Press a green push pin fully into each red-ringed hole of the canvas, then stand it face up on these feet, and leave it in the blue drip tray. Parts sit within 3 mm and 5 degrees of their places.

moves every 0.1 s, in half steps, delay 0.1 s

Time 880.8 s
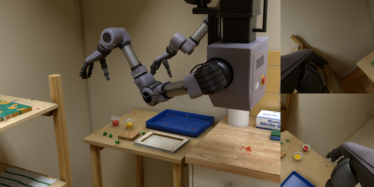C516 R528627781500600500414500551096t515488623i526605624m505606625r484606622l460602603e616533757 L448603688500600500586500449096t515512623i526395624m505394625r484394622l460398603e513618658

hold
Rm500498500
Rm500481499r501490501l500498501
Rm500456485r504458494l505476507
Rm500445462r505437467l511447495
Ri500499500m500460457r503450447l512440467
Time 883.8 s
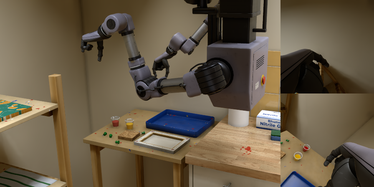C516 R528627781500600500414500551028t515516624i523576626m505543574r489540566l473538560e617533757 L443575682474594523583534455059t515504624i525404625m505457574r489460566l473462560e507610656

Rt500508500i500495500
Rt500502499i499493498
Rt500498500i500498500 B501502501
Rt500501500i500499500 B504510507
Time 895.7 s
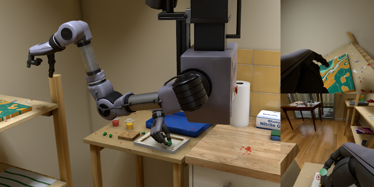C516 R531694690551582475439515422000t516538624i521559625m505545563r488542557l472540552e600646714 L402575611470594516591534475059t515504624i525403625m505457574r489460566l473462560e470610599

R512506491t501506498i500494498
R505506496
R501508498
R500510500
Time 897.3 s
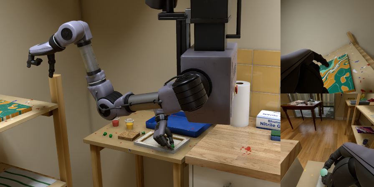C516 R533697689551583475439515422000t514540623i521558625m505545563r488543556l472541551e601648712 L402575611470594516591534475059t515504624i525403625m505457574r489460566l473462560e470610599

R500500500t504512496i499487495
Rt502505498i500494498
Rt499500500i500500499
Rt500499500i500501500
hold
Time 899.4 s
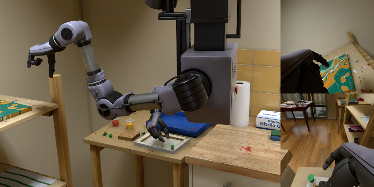C516 R520687698548581467426517435015t515526624i522567626m505544574r489540566l473538559e593643720 L402575611469594516591534475059t515504624i525403625m505457574r489460566l473462560e470610599

R409500570502544501500
R411504572502544501500
R409504570502546501500
R408504572502548501500
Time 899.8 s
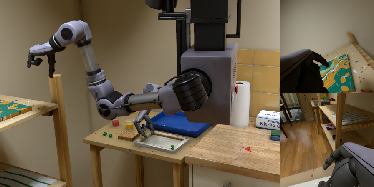C516 R499687713535581453409518463015t515526624i522567626m505544574r489540566l473538559e581647719 L402575611469594516591534475059t515504624i525403625m505457574r489460566l473462560e470610599

R411504572502546501500
R413506571503546502500
R412506573503546502500
R412506573501546503500
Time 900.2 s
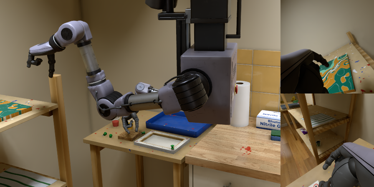C516 R479688728516582445402517497015t515526624i522567626m505544574r489540566l473538559e566649717 L402575611469594516591534475059t515504624i525403625m505457574r489460566l473462560e470610599

R412506570501548503500
R414508569503548502500
R415512568503546502500
R420514563502544504500
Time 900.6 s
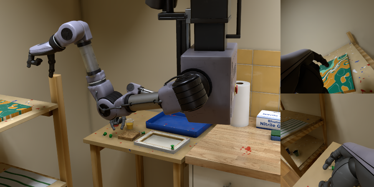C516 R462689742498581442405516527015t515526624i522567626m505544574r489540566l473538559e553648715 L402575611469594516591534475059t515504624i525403625m505457574r489460566l473462560e470610599

R429518557502542504500
R439526549503538502500
R458534533504526500500
R482540514504512500500
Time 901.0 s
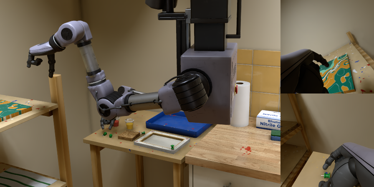C516 R446693753480581445416515553015t515526624i522567626m505544574r489540566l473538559e538644713 L402575611469594516591534475059t515504624i525403625m505457574r489460566l473462560e470610599

R497532505
hold
hold
R500502500
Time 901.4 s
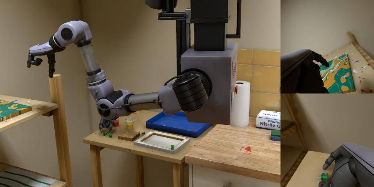C516 R445698755478582447418514555015t515526624i522567626m505544574r489540566l473538559e534643711 L402575611470594516591534475059t515504624i525403625m505457574r489460566l473462560e470610599

hold
Rt501501500i500498500
R500508500
R500518500t501507499i500493498m500500499r500500499
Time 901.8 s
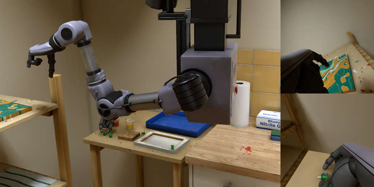C516 R445699755478582447418514555014t515526624i522566626m505544574r489540566l473538559e533643711 L402575611470594516591534475059t515504624i525403625m505457574r489460566l473462560e470610599

R498520499t500502500i500498500m500500501r500499500
R497514501t500504499i500495499m500499500r500499500
R500508500t499498501i500502501m500500501r500500501
Rt499499501
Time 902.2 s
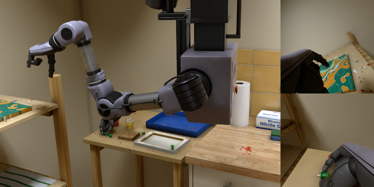C516 R444702755478582447418513555007t515530624i522561625m505543574r489540566l473538559e531641711 L401575611469594516591534475059t515504624i525403625m505457574r489460566l473462560e470610599

Ri501504501
Rt500499500i500504501
Rt500501500i500502501
Rt500505500i500498501
Rt500506500i500497501
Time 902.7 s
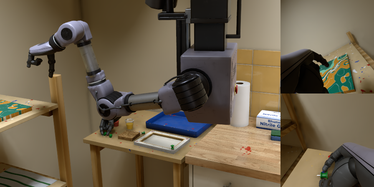C516 R444702755478582447418513555007t515531625i522561626m505544575r489540566l473538559e532642711 L402575611470594516591534475059t515504624i525403625m505457574r489460566l473462560e470610599

Rt500506500i500495500
R504506498498500499500t500506500i500493500
Rt499506499i499493499
Rt500505498i500495498
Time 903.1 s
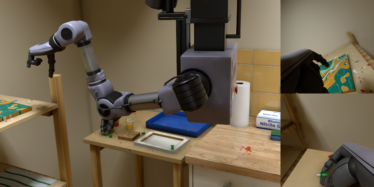C516 R444702755477582447418513555000t515535625i521557627m505544575r489540566l473538559e531641711 L402575611470594516591534475059t515504624i525403625m505457574r489460566l473462560e470610599

Rt500511496i499489495m500500497r500500497l500500499
Rt502517493i499484492l500500497
R501500498t501518493i498483492m500500497r500500497
R501492498m500500497r500500497l500500498
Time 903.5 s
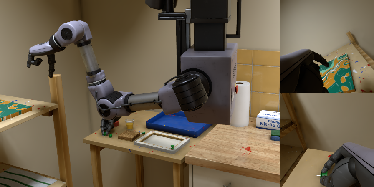C516 R445702755478582447418514555000t514537624i521555625m505544572r489540563l473538557e531641711 L402575611470594516591534475059t515504624i525403625m505457574r489460566l473462560e470610599

R502480501t503517494i499485494m500500497r500500497l500500498
R502466501t505511497i499490497m500500497r500500497l500500498
R500472500t505508498i499493498m500500497r500500497l500500498
R500490500m500500497l500501498
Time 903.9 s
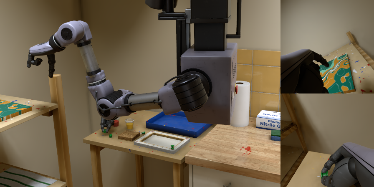C516 R445697755478582447418514555000t513537624i521556626m505544568r489540560l473538555e534643711 L402575611470594516591534475059t515504624i525403625m505457574r489460566l473462560e470610599

R498498499t503508498m500500497r500501498l500501498
Rm500500497
hold
R504488500502496501500m500501499r500501499l500501499
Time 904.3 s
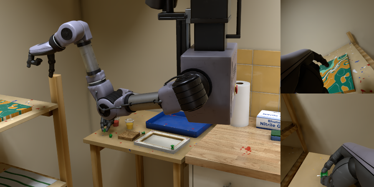C516 R445696755478582447418514555000t514537624i521556626m505544564r488541558l473539552e534643711 L402575611470594516591534475059t515504624i525403625m505457574r489460566l473462560e470610599

R512472500505490503500
R526468500512476507500
R540474497518464513500
R551482494519456514500t503510497i499490496r500501499
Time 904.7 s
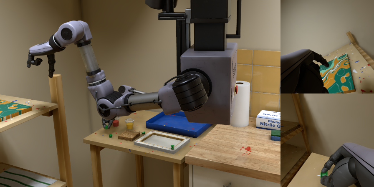C516 R449691755481584450411507545000t514537624i521556626m505545564r488542557l472539552e539644713 L402575611470594516591534475059t515504624i525403625m505457574r489460566l473462560e470610599

R558488494521450515500t503512496i499489495m500500499l500501500
R558490494522450518500t503513496i499487495l500501499
R559492492523450519500t504515495i499486494
R559494492523450517500t504517494i499484493
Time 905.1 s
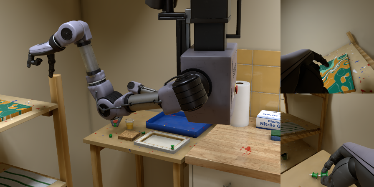C516 R461688753487590459401490510000t514537624i521556626m505545563r488543556l472540551e551645719 L402575611470594516591534475059t515504624i525403625m505457574r489460566l473462560e470610599

R556496493521454515500t504518493i498483492
R557496495520454517500
R561496493520452517500
R558496494522452518500t505517494
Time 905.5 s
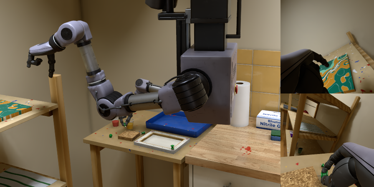C516 R474688752488595471406479473000t514538624i521555625m505545563r488543556l472540551e563642723 L402575611470594516591534475059t515504624i525403625m505457574r489460566l473462560e470610599

R560498495522452518500
R558498494520454517500
R558496494520454517500
R558498494518454516500
